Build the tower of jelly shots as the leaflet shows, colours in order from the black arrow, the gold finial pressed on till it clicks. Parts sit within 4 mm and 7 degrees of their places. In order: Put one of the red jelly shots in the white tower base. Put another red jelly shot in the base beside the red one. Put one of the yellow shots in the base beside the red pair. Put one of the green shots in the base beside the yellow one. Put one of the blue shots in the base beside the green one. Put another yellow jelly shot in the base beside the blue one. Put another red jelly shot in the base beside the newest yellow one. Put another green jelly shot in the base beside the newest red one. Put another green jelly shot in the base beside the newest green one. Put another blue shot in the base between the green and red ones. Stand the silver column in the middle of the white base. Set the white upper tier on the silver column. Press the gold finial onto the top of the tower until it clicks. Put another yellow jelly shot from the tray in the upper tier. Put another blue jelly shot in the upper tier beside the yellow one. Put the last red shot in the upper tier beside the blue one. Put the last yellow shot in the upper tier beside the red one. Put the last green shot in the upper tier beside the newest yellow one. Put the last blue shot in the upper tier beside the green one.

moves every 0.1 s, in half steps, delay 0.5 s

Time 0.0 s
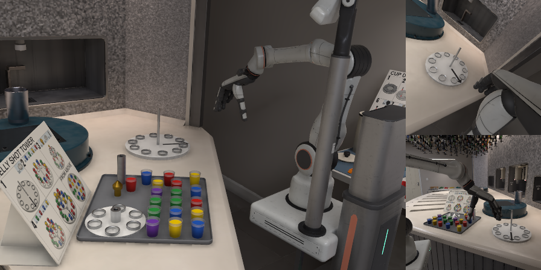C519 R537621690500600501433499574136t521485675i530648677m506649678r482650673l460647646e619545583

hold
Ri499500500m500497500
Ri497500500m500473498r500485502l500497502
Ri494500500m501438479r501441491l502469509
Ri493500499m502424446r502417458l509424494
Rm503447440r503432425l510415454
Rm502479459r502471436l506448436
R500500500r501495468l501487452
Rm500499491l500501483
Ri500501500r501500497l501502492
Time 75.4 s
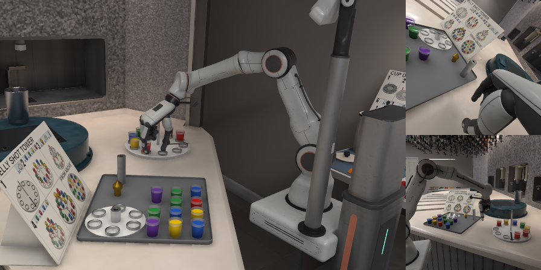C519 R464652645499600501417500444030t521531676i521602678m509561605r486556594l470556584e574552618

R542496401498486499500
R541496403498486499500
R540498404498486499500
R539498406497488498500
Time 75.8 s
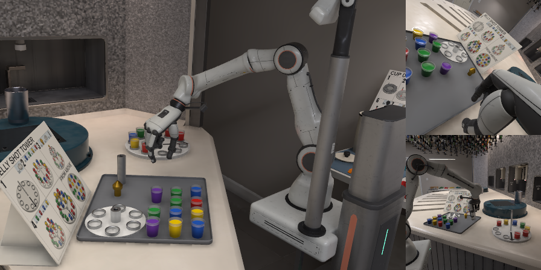C519 R472652624499600501425500434030t521531676i521602678m509561605r486557594l470556584e582547610

R536500414497490498500
R531504429497492501500
R521510449497494501500
R512510474
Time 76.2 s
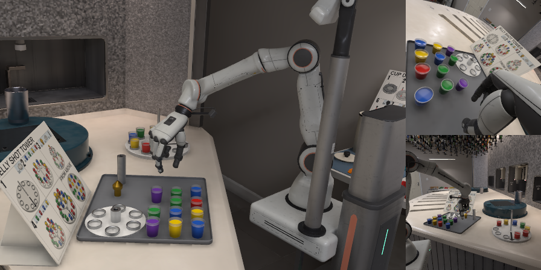C519 R481652602499600501432500426030t521531676i521602678m509561605r486557594l470556584e591545603

R503508495
hold
R502500501
hold
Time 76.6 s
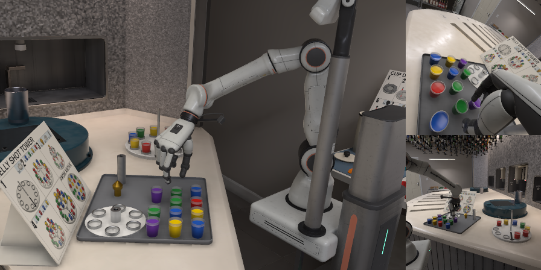C519 R488653585499600501438500422030t521531676i521602678m509561605r486557594l470556584e597543600

hold
hold
hold
R501500503
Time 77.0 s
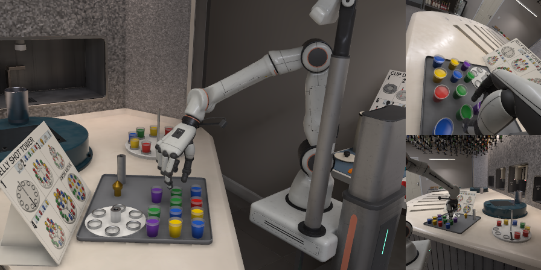C519 R488654583499600500438500421030t521531676i521602678m509561605r486557594l470556584e596544600

hold
hold
R502498501
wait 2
R502512501
R502524501
R502532501
R502530501t500502500i500498500
R502520501t500504500i500496500
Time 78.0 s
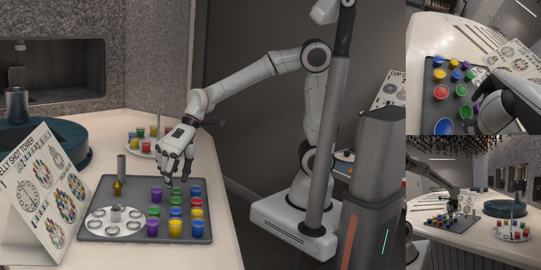C519 R488655583499600500438499421030t521531676i521602678m509561605r486557594l470556584e596544600

R503512499t500504500i500496500
Rt500504500i500495500
R502502501t500503500i500495500
Rt500503500i500495500
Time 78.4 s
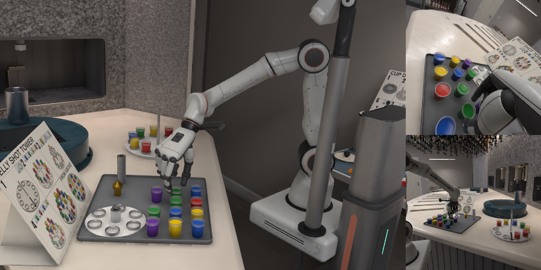C519 R488660583500600500439500421030t521531676i521602678m509561605r486557594l470556584e592544601

Rt500503500i500499500
Rt500501500i500497500
Rt500506499i501493498m500500497r500501497l500500498
Rt501510498i502488497m500499495r500500496l501500496
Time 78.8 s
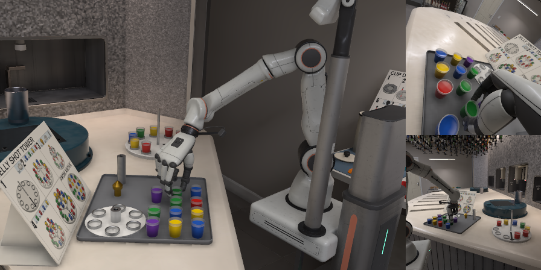C519 R488663583499600500438500421022t521536676i521597678m509561605r486557594l470556584e592544601

R503496499t501511497r500500496l501501496
R502488501t501513497i501489497m500500495r500500496l501501496
R502472504m500500495r500500496l501501497
R501458510t501512498m500500496r500501496l501501497
R495454530500502500500m500500496r500501496l500501497
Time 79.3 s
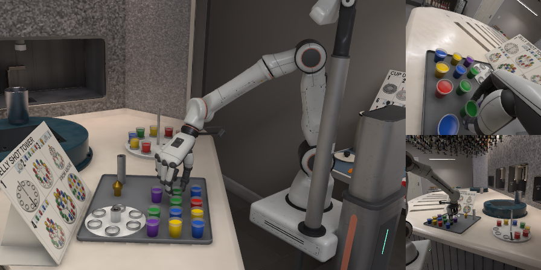C519 R488663583499600500438499421020t521537677i522594678m509562603r486557592l470556583e592544601

R489458555500504500500m500500496r500501496l500501497
R485472579499508497500m500500496r500501496l500501497
R482484595501510498500m500501497r500501497l500501497
R479492603500510500500
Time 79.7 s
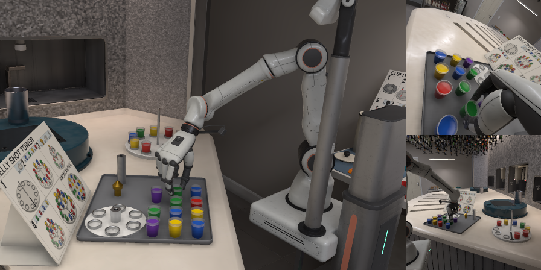C519 R488659583499600500438499421019t521538676i522594678m509561597r486557587l470557578e594544601

R478492605500510500500m500502498r499502498
R479494603501510498500
R481496604503510499500
R481496604503512499500
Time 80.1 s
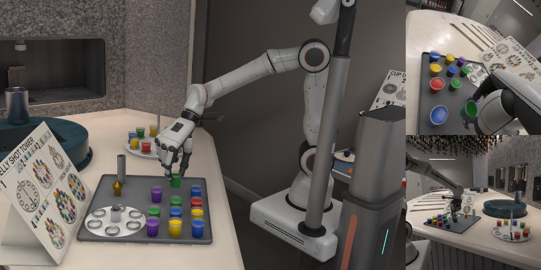C519 R485651597499600500435499424019t521538677i522594678m509561592r486558582l469559574e593544603

R479496603503512499500
R480494601502512501500
R482494602502512501500
R480494601503512499500
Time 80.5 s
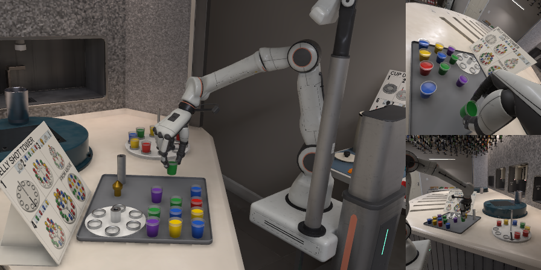C519 R480650619499600499429499429020t521538677i522594678m509563589r486560580l469559573e586546609

R479494603503512499500
R480494601502510501500
R482496602502508501500
R481498597502508501500
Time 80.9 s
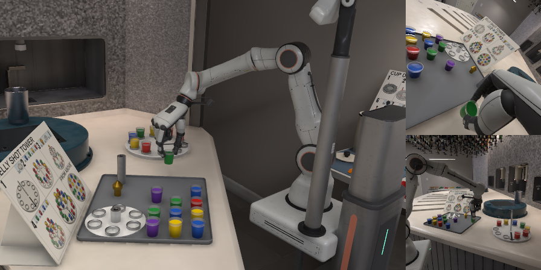C519 R476649642499600499423499436020t521538677i522594678m509563589r486560580l469559573e579550618

R482498591502508501500
R488504571502506501500
R492512550503504502500
R495514523
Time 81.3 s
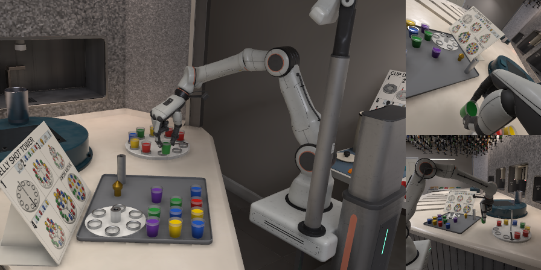C519 R471648665500600499419499442020t521538677i522594678m509563589r486560580l469559573e572557629

R500508504
hold
hold
hold
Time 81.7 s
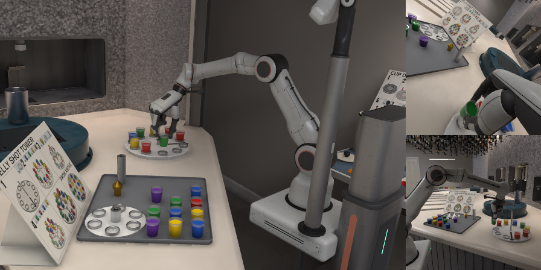C519 R467649683500600499416499446020t521538677i522594678m509563589r486560580l469559573e566565638

hold
hold
hold
R502498497
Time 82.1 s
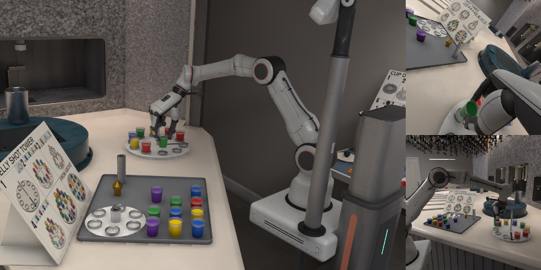C519 R466651685499600500416499447020t521538677i522594678m509563589r486560580l469559573e566565639

hold
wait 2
R503510499
R503522499
R503530499
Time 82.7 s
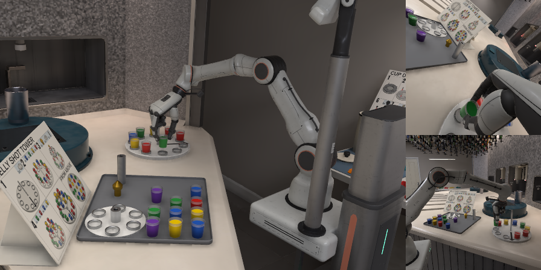C519 R466651685499600500416500447020t521538677i522594678m509563589r486560580l469559573e566565638

R503526499
R503522499
R502514501t501509498i501492499r500501499
R503508499t500503499i500497499
R503504499t500499500i500501500r500499500
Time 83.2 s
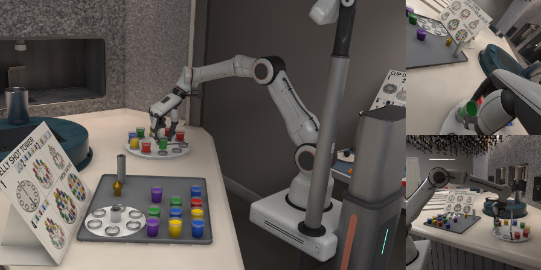C519 R466655685499600500416500446020t521538677i522594678m509563589r486560580l469559573e565565639

R503500499t500498500r500499500
R503496499t500498500i500502500
R503492499t500498500i500502500
R502486497t500495500i500505500m500499502r500500502l500499502
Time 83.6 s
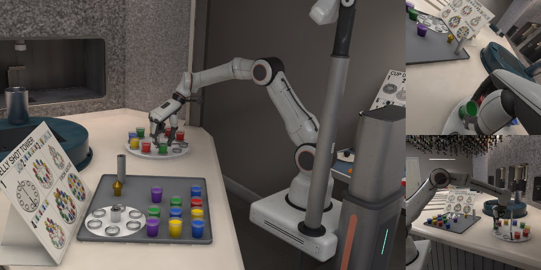C519 R466659685499600500416500446020t522538676i522595678m509563589r486560580l469559573e565566640

R503474488t500496500m500499508r500497504l500499504
R505462470m500499508r500498508l500498504
R505464439500498500500i500501500m499500509r500499506l502496505
R505472413500496500500i500501500m499500508r500500504l502497505
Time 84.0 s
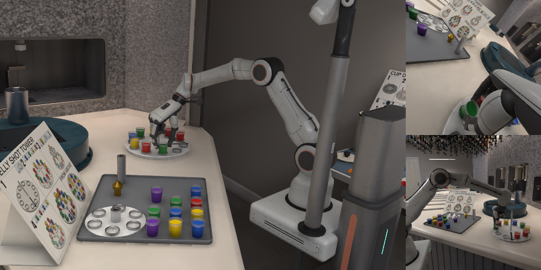C519 R466660685499600500416500446024t521535676i521597678m509563589r486559580l469559573e565566640

R505480399500494500500m500499505r500500503l501499504
R507482396498494499500m500500503r500500503l500500503
R508484394498494499500m500500502r500500503l500500502
R507486396500494500500r500500503l500500502
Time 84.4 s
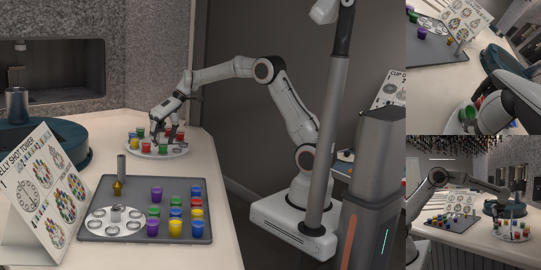C519 R467654680499600501416499446029t521531676i521601678m509562597r486557586l469557577e568561635

R507488393498494499500r500500503l501501502
R507490393498492499500
R507492393497492501500
R507492393497492501500
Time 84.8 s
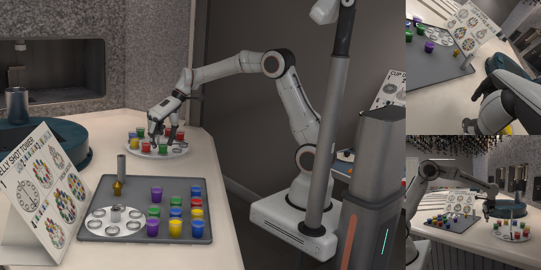C519 R468650658499600501418500443030t521531676i522602678m509561604r486557591l470555582e574554623

R508494394499492502500
R508496394499494502500
R508498394498494499500
R508498394498492499500
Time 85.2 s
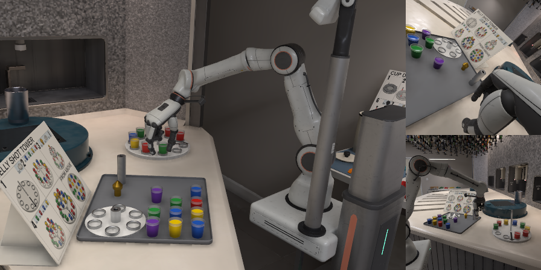C519 R469648634500600501421500439030t521531676i522603678m509561605r486557594l470556584e580549613

R508500394497492501500
R508502394497494501500
R506502394499494502500
R507504393499494502500
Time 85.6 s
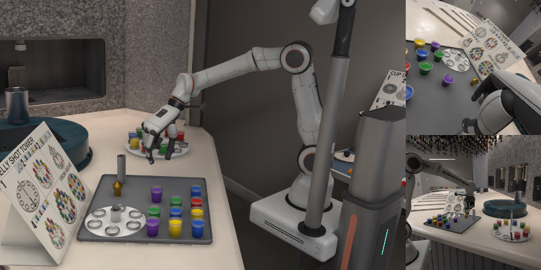C519 R470647610499600501424500435030t521531676i522603678m509561605r486557594l470556584e585546606

R508506394497496501500
R508508394496496502500
R508510398496494502500
R506510404
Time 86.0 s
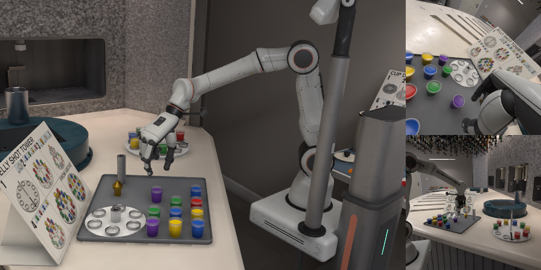C519 R471648586500600501427501431030t521531676i522603678m509561605r486557594l470556584e587545601

R503512421497496501500
R502514444
R502514471
R503510492
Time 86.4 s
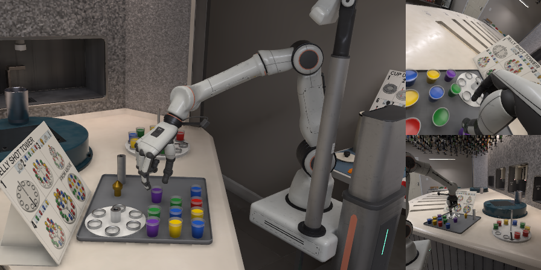C519 R473650563500600501430500428030t521531676i522603678m509561605r486557594l470556584e587546596

hold
hold
hold
hold
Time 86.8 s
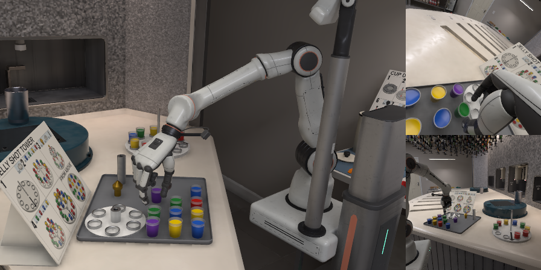C519 R473653547500600500432500427030t521531676i522603678m509561605r486557594l470556584e584546593

hold
hold
R501500503
hold
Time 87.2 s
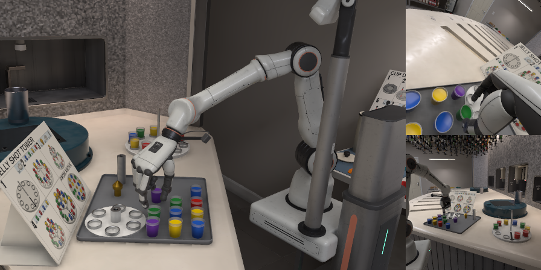C519 R473654546499600500432499427030t521531676i522603678m509561605r486557594l470556584e584546593

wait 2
R502510501
R502524501
R502532501
R502530501t500502500i500498500
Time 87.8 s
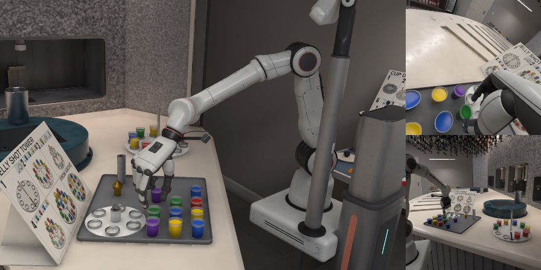C519 R473654547499600499432499427030t521531676i522603678m509561605r486557594l470556584e584546593

R503522502t500505500i500496500
R502512501i500496500
R502504501t500504500i500496500
R502502501t500503500i500496500
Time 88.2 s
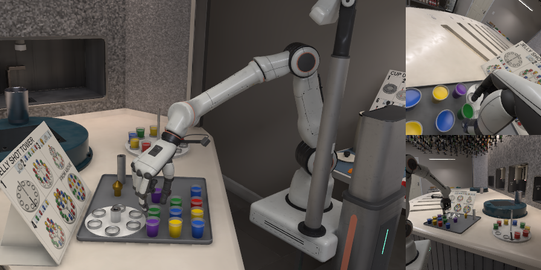C519 R473659547500600500432499427030t521531676i522603678m509561605r486557594l470556584e582547593

Rt500503500i499496500
Rt500504500i499496500
Rt500501500i500498500
Rt500505499i501494499m500501498r500500498l500500499
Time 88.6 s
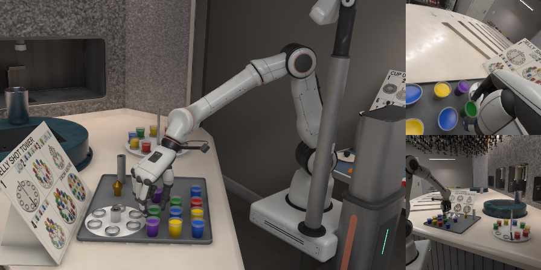C519 R473663547500600499432499427023t521536676i522599678m509561605r486557594l470556584e580548593

Rt501509497i502489497m500500495r500500496l500500496
R502496501t501511497i502488497r500500496l501500496
R502488501t501512497i501488497m500500495r500500496l501501496
R502470504m500500496r500500496l501501496
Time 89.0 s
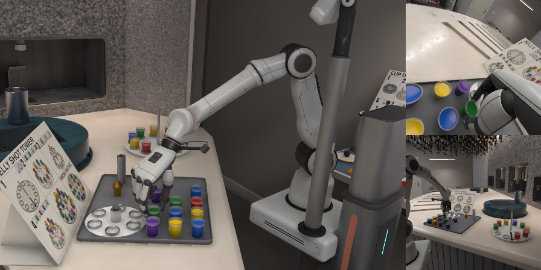C519 R473663547499600499432499427020t521538677i521597678m509561605r486557594l470556584e580548593

R502454511500502500500m500500496r500500496
R503446535500506500500m500500496r500501496l500501497
R505446563500512500500m500500496r500501496l500501497
R506452584500516500500m500500496r500501496l500501497
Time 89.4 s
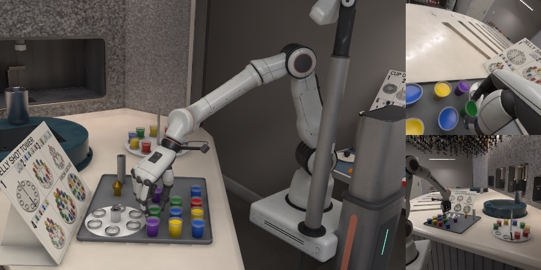C519 R473662547499600499432499427018t522539676i522595678m509562599r486557589l470556580e580548593

R508460595501518498500m500501496r499501496l500501497
R508466602501518498500
R507470604501520498500m500502498r499502498l500501498
R507476604501520498500
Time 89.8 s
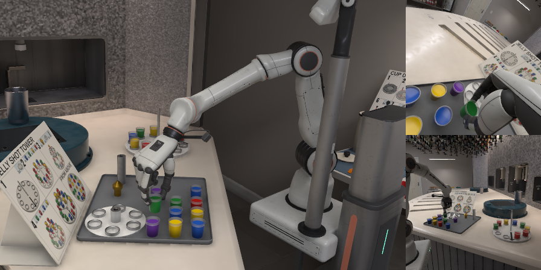C519 R473651554499600499428499430018t522539676i522595678m509562594r486557584l470558576e588545595

R508476607503522499500
R508478607503522499500t500512498r500502499
R508480607504524498500
R508484607504524498500
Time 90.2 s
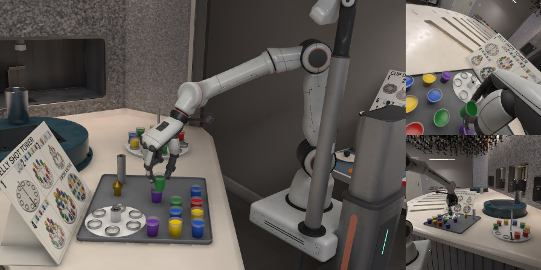C519 R475644576499600499419498441019t522539676i521595678m509563590r486558580l469559573e596544599

R508486607503526499500
R507490609503526499500
R508492607503526499500
R508494610503526499500
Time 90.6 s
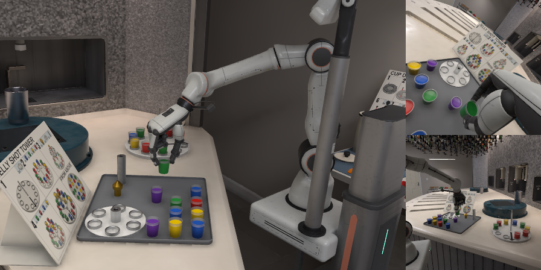C519 R476639599499600499410498456019t521539676i521595678m509564589r486561579l469559572e600543600

R508498610503526499500
R507500609503524499500
R508502607503524499500
R509506608503524499500
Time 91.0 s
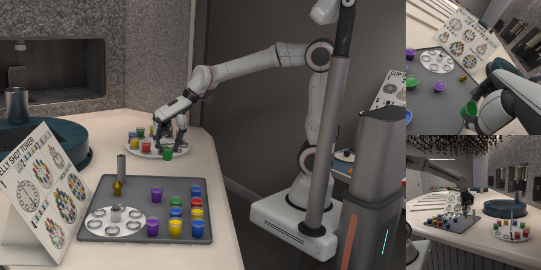C519 R477637622499600499404499474019t521539676i521595678m509564589r486561579l469559572e601543602

R508510610503522499500
R508512610503520499500
R509514605503518499500
R509516605503518499500
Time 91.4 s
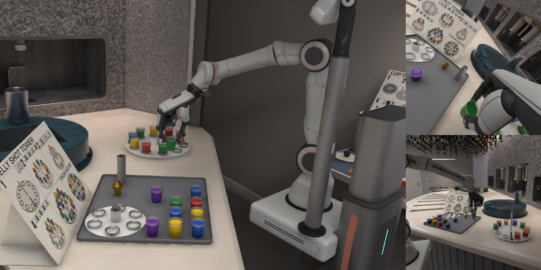C519 R479637645499600499400499492019t521539676i521595678m509564589r486561579l469559572e598544605

R507518604502518501500
R508522600503516502500
R507528590504514500500
R505536563503510499500
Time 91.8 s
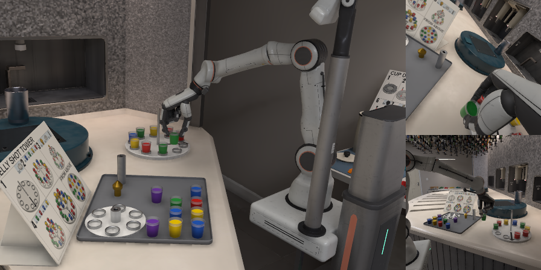C519 R480639669500600499400500507019t521539676i521595678m509564589r486561579l469559572e592545612

R505540534502506501500
R504528512503504502500
R502514504
hold
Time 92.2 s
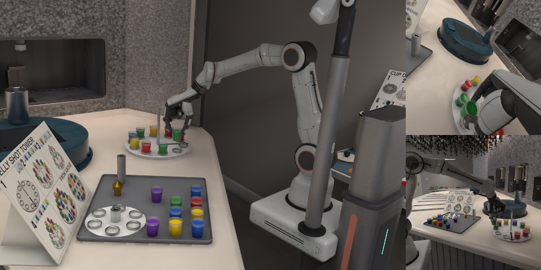C519 R481644691500600499402500519019t521539676i521595678m509564589r486561579l469559572e586549621

hold
hold
hold
hold
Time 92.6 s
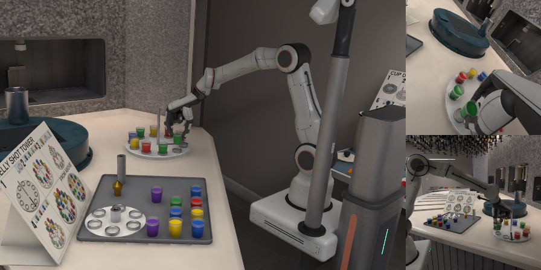C519 R482651695499600500403499522019t521539676i521595678m509564589r486561579l469559572e583550625

R504498498
hold
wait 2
R502512497
R504524498
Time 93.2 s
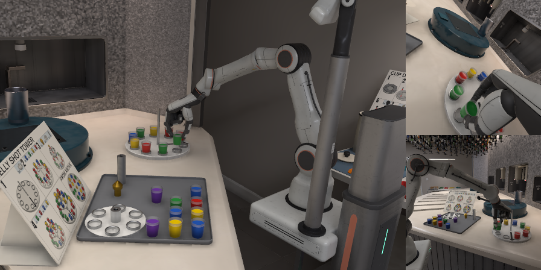C519 R482651695499600500403499522019t521539676i521595678m509564589r486561579l469559572e584550624

R504530498
R503526499
R503520499
R503516499500500500500t501509498i501491498
R503510499t500503499i500497499
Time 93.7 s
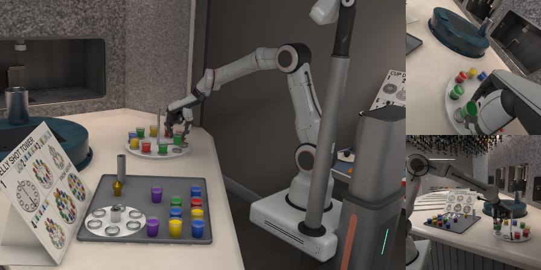C519 R482653695499600500403499522019t521539676i521595678m509564589r486561579l469559572e583551625

R501504498t500499500i500501500
Rt500499500i500501500
R503498499t500498500i500502500
R503494499t500498500i500502500
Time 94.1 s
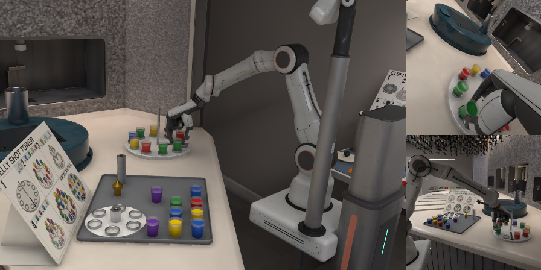C519 R482659695499600500403499522020t521539676i521595678m509564589r486561579l469559572e582552626

R503486499t500494500i500505500m500499502r500499502l500499502
R502470497m500499508l501496504
R505456489500498500500i500502500m500497510r500497508l500499506
R510456462500492500500t501499500m500498510r500498506l501499504
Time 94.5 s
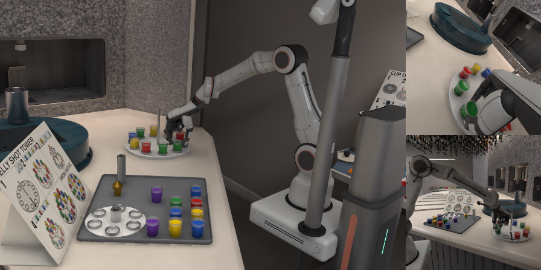C519 R482660695499600500403499522022t521537676i521597678m509564589r486561579l469559572e581552626

R517466433500486500500m500500508l501499508
R521480411500482500500r500500503l501499506
R522492398498480499500r500500503l501499505
R525498395498478499500m500500502r500500503
